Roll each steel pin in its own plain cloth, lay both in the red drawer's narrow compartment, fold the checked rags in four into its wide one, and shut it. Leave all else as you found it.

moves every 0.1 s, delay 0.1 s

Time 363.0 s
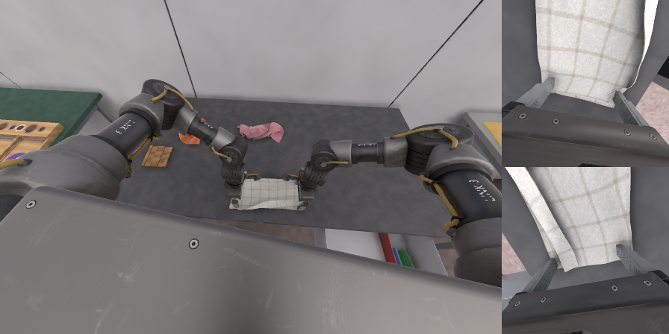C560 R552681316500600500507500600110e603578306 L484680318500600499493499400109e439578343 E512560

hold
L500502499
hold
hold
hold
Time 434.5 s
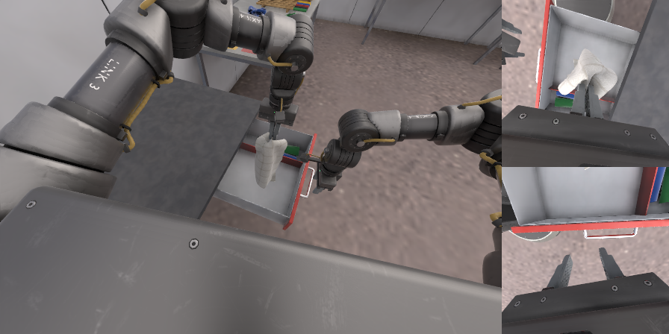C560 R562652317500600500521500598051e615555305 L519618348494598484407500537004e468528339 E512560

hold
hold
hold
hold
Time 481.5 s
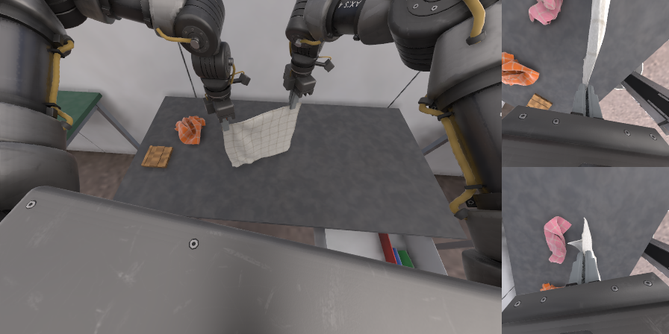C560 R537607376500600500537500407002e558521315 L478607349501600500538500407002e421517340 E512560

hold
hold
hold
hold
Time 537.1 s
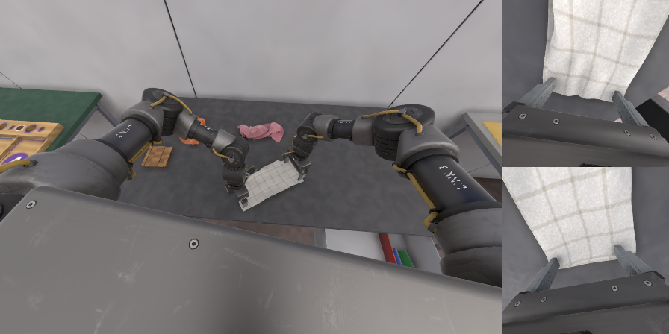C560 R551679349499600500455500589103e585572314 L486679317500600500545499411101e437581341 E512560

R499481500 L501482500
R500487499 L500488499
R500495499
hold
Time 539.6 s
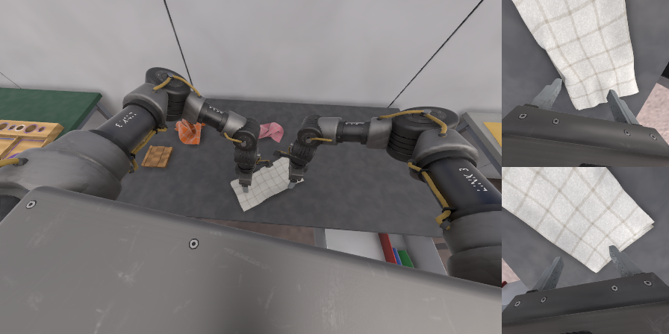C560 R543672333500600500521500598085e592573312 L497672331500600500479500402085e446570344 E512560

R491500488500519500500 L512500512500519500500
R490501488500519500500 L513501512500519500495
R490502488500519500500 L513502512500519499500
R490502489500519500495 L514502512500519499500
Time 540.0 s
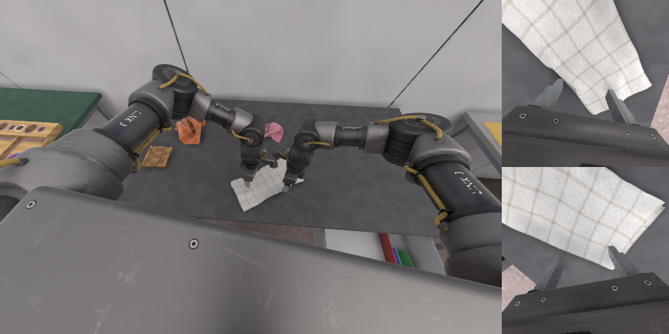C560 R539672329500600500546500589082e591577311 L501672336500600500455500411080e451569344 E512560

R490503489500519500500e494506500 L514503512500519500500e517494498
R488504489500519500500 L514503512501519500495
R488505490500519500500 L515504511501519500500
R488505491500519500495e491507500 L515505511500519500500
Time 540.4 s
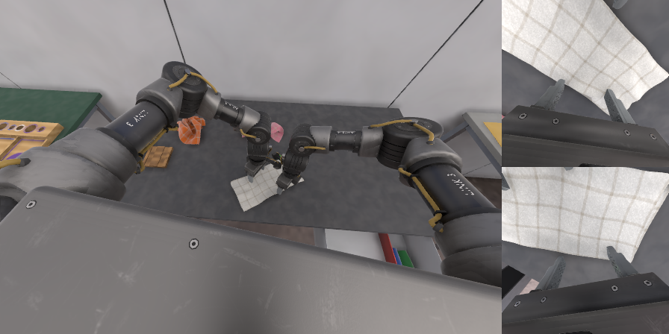C560 R535673325500600500567500574077e589580311 L507673340500600500433500425075e458567343 E512560

R488506491499519500500e490506500 L516506511500520500500
R488506492499518500500e491506500 L515506511500518500500
R492504494500512500500 L510504506501512499500e506509497
L504502502501505499497e493520498
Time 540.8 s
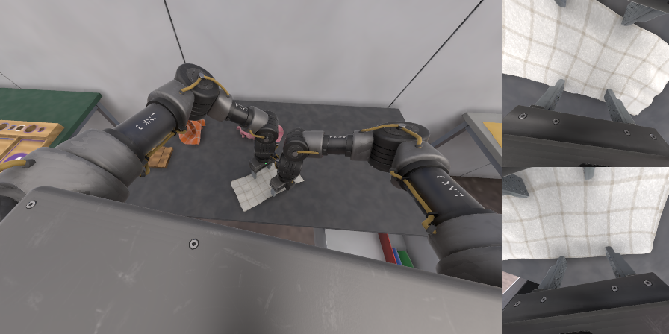C560 R531676322500600500582500557072e585582311 L513675344500600500418500443075e464568341 E512560

R499500499500501500500 L500500500500501500500e486524498
R499500500 Le487526496
Le488526495
Le489525494
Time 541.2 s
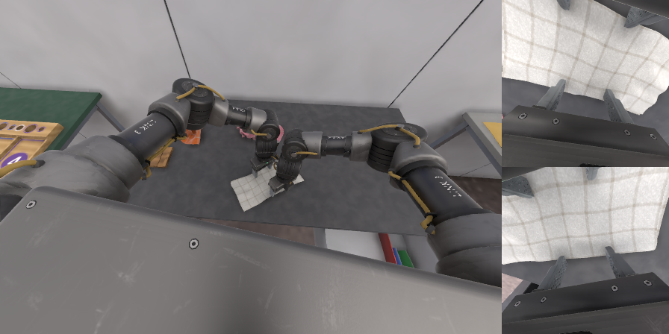C560 R531676322500600500583500556072e585582311 L513675344501600499418500443072e459578340 E512560

R500500500500501500497 L501501500501501500500e493524493
R495503497500507500500 L505503504501507500500e502515494
R491505495500513500500 L510506507500513500500
R492505495500511500500 L510504506500511500497
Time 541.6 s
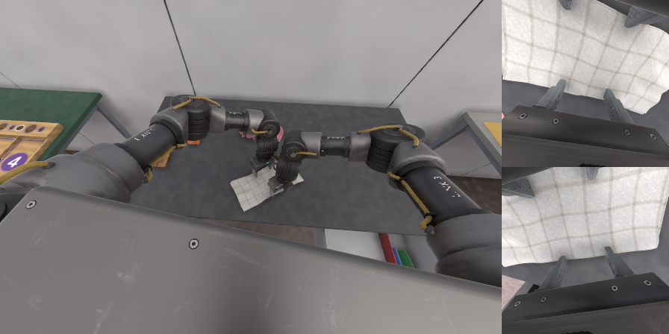C560 R529677321500600500587500549069e584584311 L514676346501600500413500451072e459584338 E512560

hold
L501500501500501500497
L500500500
hold
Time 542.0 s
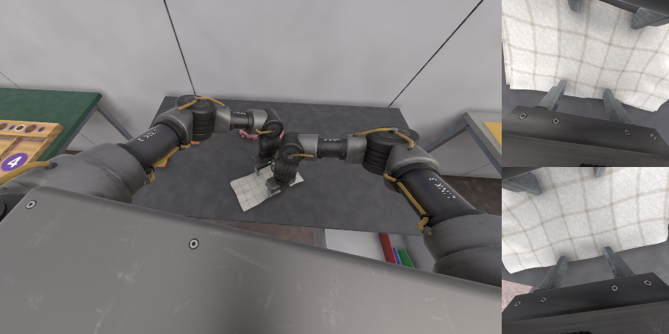C560 R528677320500600500589500545069e583585311 L516677346500600499411500455069e461583337 E512560

hold
hold
R498503502 L497503501
R495506504 L494506503
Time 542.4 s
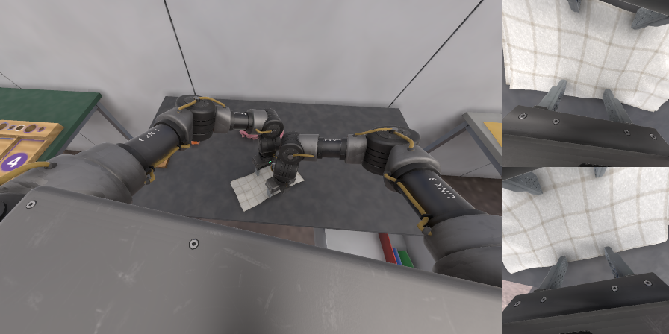C560 R528677321500600500589500545069e583585311 L515677346500600500411500455069e461584337 E512560

L494506503
hold
R500500500
hold
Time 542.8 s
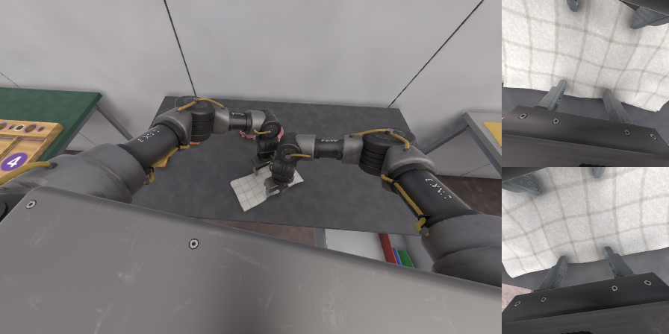C560 R527679321500600500589500545069e582586311 L514679347500600499411500455069e460584337 E512560

hold
R500503500 L500503500
R499506500 L500505500
R500507500 L500507499
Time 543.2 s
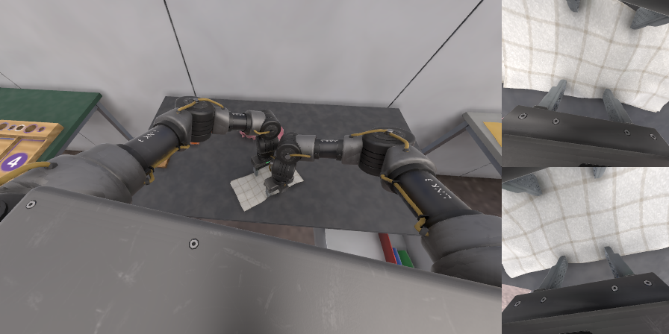C560 R527680322500600500589500545069e581586310 L514680347500600499411500455069e460585337 E512560

R500505500 L500505499
L500503500
R500502500 L500503500
hold
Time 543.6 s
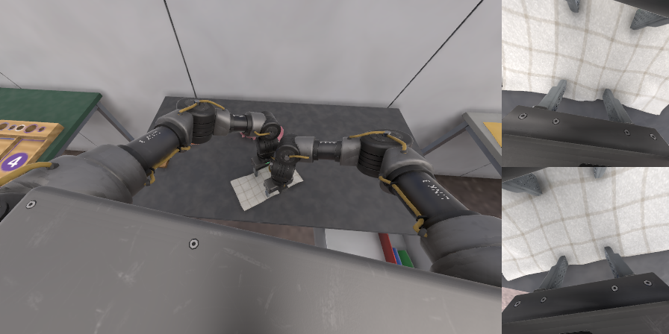C560 R527681322500600500589500545069e581587311 L514680347500600500411500455069e461585337 E512560

hold
R500502500500500500493 L500503500500500499494
hold
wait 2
R501502500
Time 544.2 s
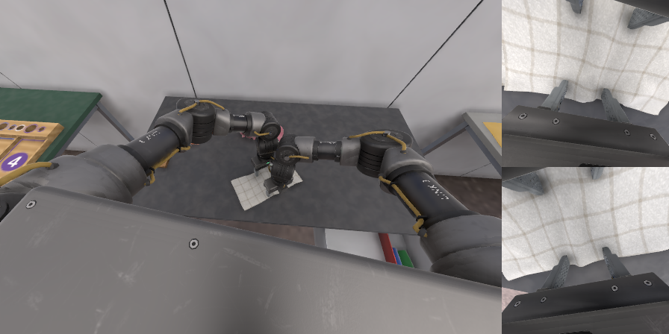C560 R527681322500600500589500545063e581587311 L514680347500600499411500455063e461585337 E512560

hold
R501502500500500500495 L500503500500500500494
hold
hold
hold
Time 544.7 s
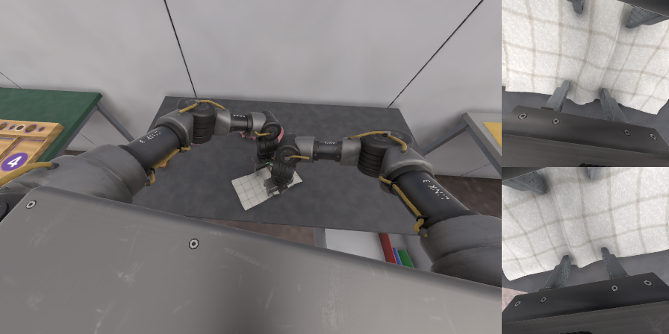C560 R527681322500600501589500545058e581587310 L514680347500600499411500455057e461585337 E512560

R500502500499500500494 L501503500500500499494
hold
hold
hold
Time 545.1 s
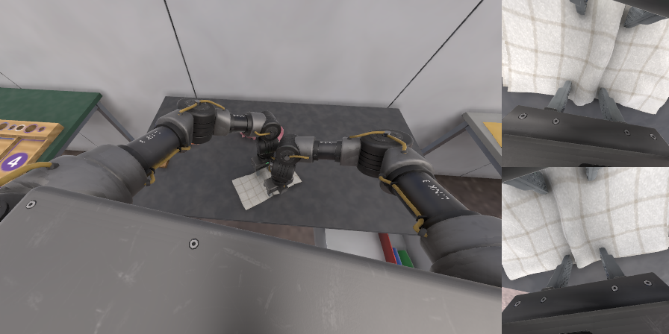C560 R527681322500600500589500545052e581587311 L514680347500600499411500455051e461585337 E512560

R500502500500500500494 L500503500500500499494
hold
hold
hold
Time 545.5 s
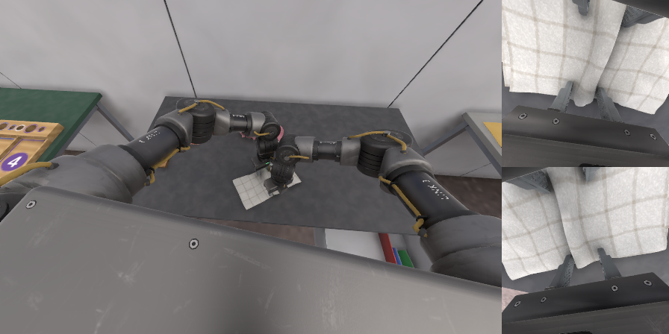C560 R527681322500600500589500545046e581587311 L514680347500600499411500455046e460585337 E512560

R501502500500500500494 L500503500500500500494
hold
hold
hold
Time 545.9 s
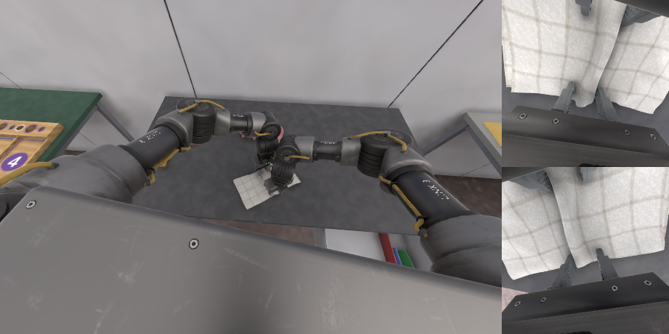C560 R527681322500600501589500545040e581587310 L514680347500600499411500455040e461585337 E512560

R501502500499501500494 L501503501500500499494
hold
hold
hold
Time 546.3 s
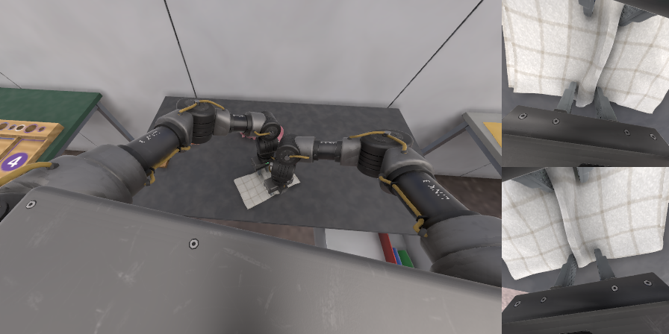C560 R527681322500600500589500545034e581587311 L514680347500600499411500455034e461585337 E512560

R500502500500500500494 L500503500501500500494
hold
hold
hold
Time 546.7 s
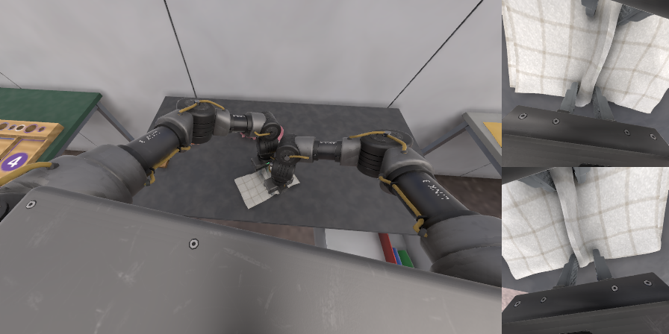C560 R527681322500600500589500545029e581587311 L514680347500600500411500455028e461585337 E512560

R500502500500500500493 L500503500499500499494
hold
hold
hold
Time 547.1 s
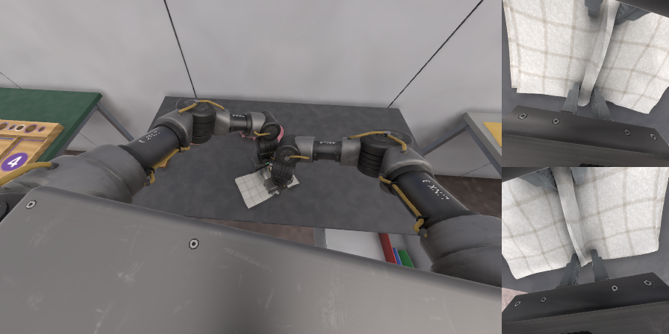C560 R527681322500600501589500545022e581587311 L514680347500600499411500455022e460585337 E512560

R500502500499500500494 L500503501500500500494
hold
hold
hold
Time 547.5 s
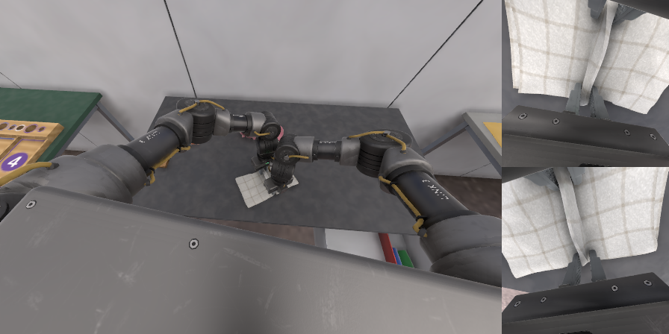C560 R527681322500600500589500545017e581587311 L514680347500600499411500455017e461585337 E512560

R500502500500500501494 L500503501500500500494
hold
hold
hold
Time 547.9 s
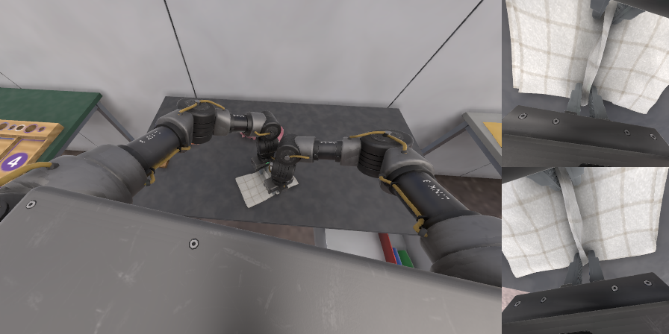C560 R527681322499600500589500545013e581587311 L514680347500600499411500455014e461585337 E512560

R501503500500500500495 L500503501501499499493
hold
L499503500500500500500
hold
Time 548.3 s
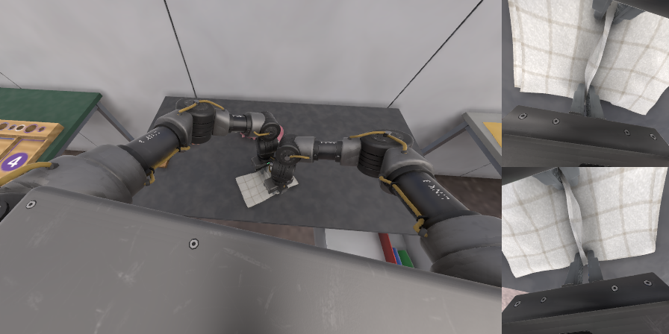C560 R527681322500600501589500545011e581587311 L514680347501600500411501454006e460586337 E512560

R501503500499500500497
R501503500499500500497
R500503500500500500495
hold
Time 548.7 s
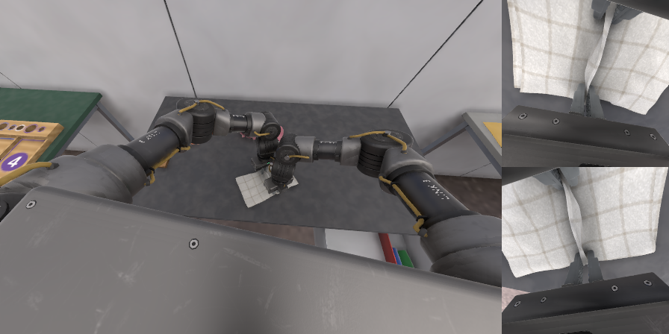C560 R527681322500600500589500545010e581587311 L514680347500600500411500455006e461585337 E512560

R500503500500500500495
R501503500499500500495
hold
hold
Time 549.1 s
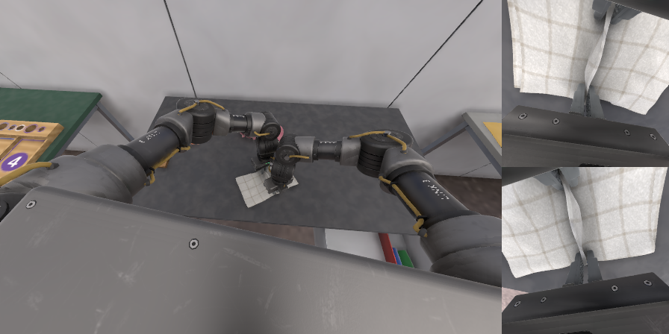C560 R527681322500600500589500545009e581587311 L514680347500600500411500455006e461585337 E512560

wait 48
R500498500 L500498500
R500493500 L500493500
R501489500e502489504 L500489501
R501488499e501486505 L499487501500500500495
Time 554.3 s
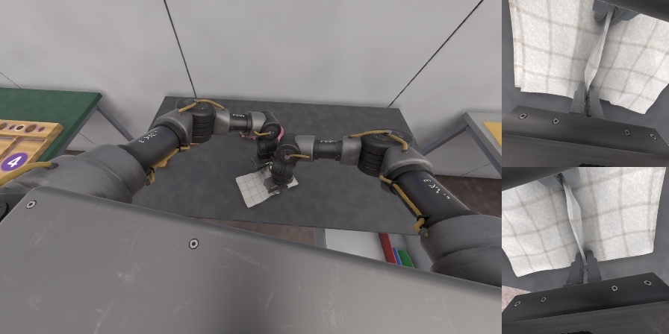C560 R527678322500600500589500545004e581585311 L514679347500600500411500455006e460584337 E512560

R500488499e501484506 L499486500
R500487499e500484506 L499487500
R500492499 L500491500
hold
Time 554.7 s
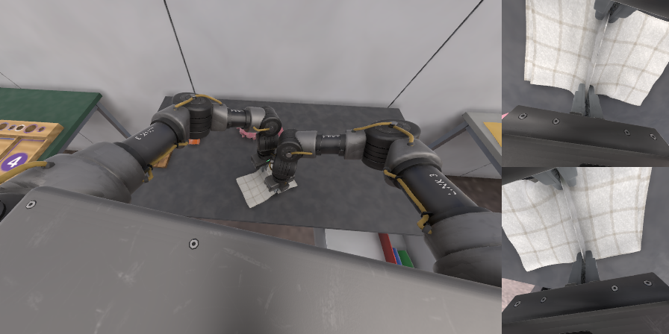C560 R527674322500600500589500545004e581580313 L514674347500600500411500455004e459582339 E512560

R500500499
hold
hold
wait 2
R500483500500499500500e502486504 L500483501500499500500e498484506
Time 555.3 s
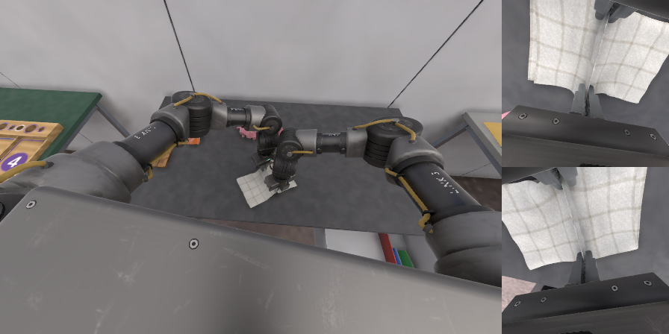C560 R527674322500600500589500545004e581580313 L514673347500600500411500455004e459582339 E512560

R500466500e502467509 L500466501e498467511
R501456501500499500500e501455512 L500455501501498500500e498455513
R501457499500498500500e498452510 L499456499500498500500e499452512
R501457501500495500500e501455507 L498456501500495500500e499451510
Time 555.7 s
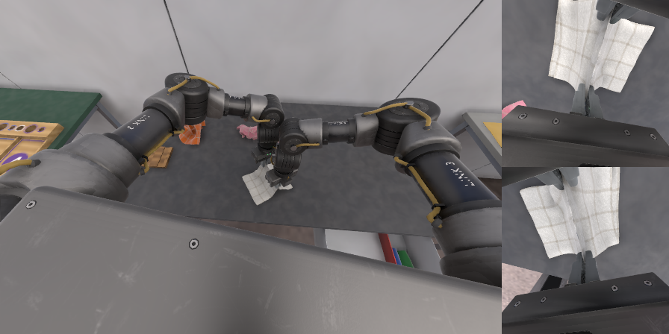C560 R527659322499600500589500546004e582565317 L514659347501600500412501453004e458567343 E512560

R503456505500492500500 L496455503499492500500e497455508
R504460509499490500500e504463502 L495460505499490500500
R506466512499489500500 L495465507500489500500
R507476515499487500500e501467500 L496475508500487500500e494489503
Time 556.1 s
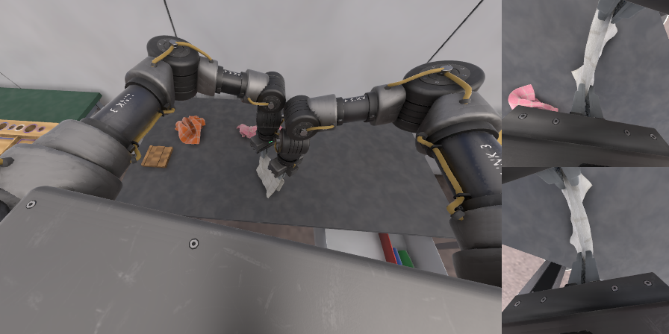C560 R528644325499600500582501557004e583550318 L513644349501600500418501443004e456553345 E512560

R507485516500485500500 L497484508500485501500e498494501
R508489518500484500490 L499489509500484501500e501489501
R508491520500484500500 L500490510500483500500e502482500
R510491524500484500500 L500491511500483500500e502481500
